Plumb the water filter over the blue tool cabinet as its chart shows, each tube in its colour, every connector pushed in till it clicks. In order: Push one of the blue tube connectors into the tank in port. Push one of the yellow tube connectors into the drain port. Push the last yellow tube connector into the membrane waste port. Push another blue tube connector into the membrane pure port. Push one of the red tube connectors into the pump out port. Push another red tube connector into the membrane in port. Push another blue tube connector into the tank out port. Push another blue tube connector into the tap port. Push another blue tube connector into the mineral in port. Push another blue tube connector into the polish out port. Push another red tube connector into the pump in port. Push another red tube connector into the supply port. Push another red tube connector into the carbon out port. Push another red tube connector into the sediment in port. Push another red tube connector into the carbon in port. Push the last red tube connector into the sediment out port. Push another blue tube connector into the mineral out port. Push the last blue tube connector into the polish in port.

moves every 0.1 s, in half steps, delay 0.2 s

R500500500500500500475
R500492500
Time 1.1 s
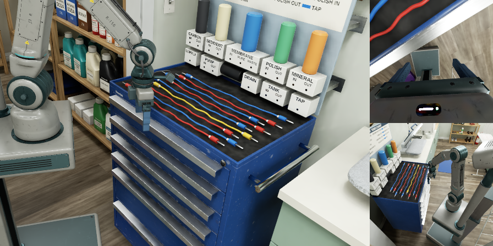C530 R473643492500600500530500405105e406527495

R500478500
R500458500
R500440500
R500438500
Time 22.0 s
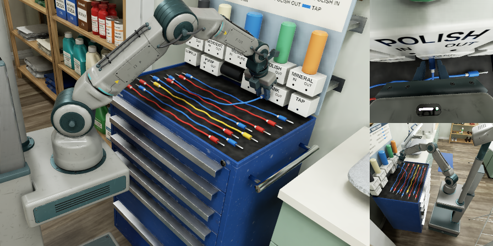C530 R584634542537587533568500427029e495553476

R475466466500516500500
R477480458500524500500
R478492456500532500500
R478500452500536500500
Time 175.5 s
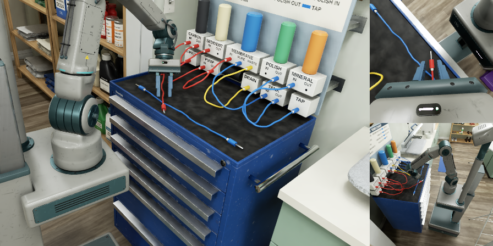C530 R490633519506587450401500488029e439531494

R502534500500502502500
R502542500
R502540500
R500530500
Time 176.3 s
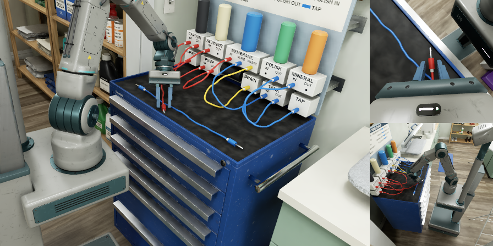C530 R490644519505587450401500489029e442535501

hold
R500502500500500500471
hold
hold
hold
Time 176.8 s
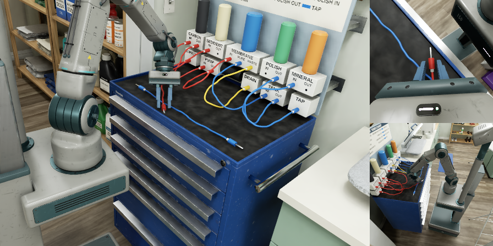C530 R490644519505587450401500489014e442535501

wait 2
R500494498
R500484500500498500500
R502468504500492500500
R505458512500484500500
R508452519500474500500
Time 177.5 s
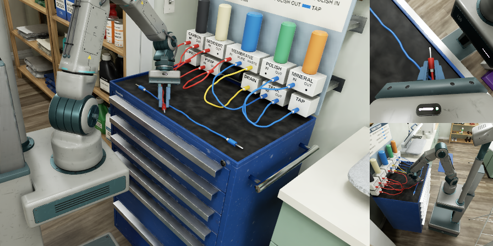C530 R491641519507587450401500487014e441533499

R510452525500466500500
R510454527500462500500
R512454527500460500500
R512454527500460500500
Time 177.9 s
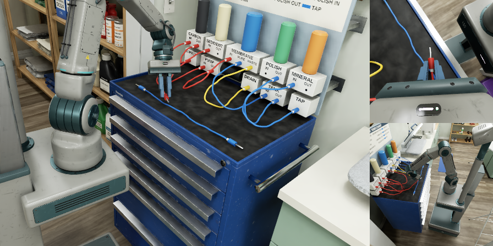C530 R492631524517587453406500465014e438531493

R512456527500460500500
R514460529500460500500
R517464533500460498500
R519468537500460498500
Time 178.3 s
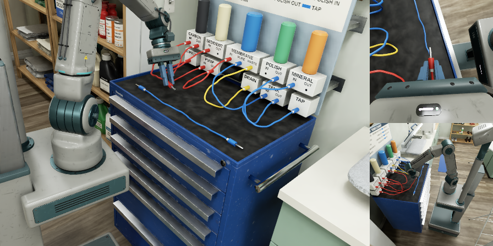C530 R495622530530587461421500439014e436529488

R521472540500460500500
R523476542500460500500
R523478540500460500500
R523476540500460500500
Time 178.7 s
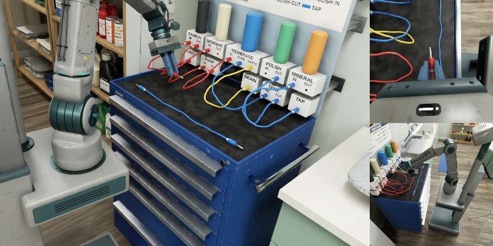C530 R499616537539587469439500421014e436528486

R523476540500460500500
R525480542500460500500
R525484542502460500500
R525488542502460500500
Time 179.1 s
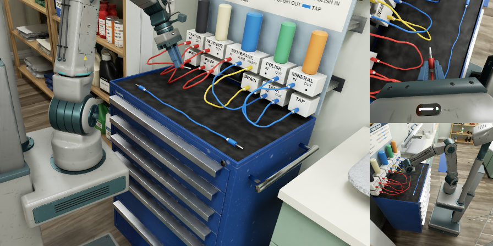C530 R505611547547587483468499405014e436528485

R525492542500460500500
R527498544500460498500
R528500546502460498500
R527500544502460500500
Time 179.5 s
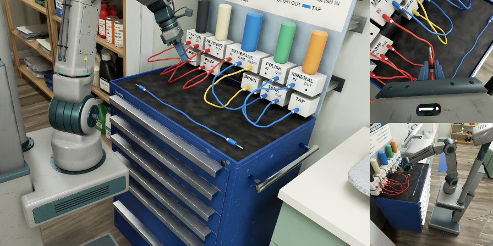C530 R509609555550587496493499400014e438529486

R529500544500460500500
R530500546500460500500
R530500546500460500500
R529500544502460500500
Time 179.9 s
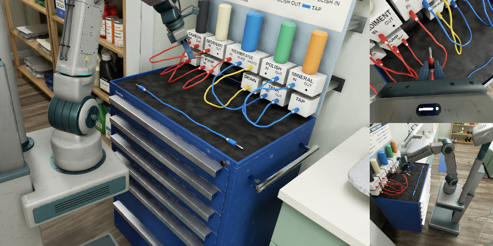C530 R515609564549586510522499402014e441530489

R529502544502460500500
R529508542502462500500
R527516538500462500500
R527522536500468500500
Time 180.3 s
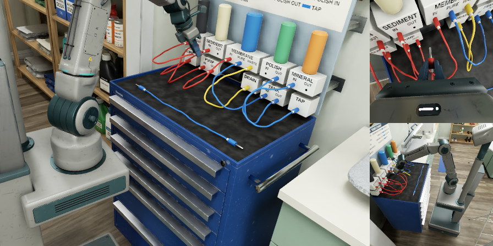C530 R522610575543586526552500414014e447532492

R529522532500476500500
R522516524500486500500
R515508517
R509502507
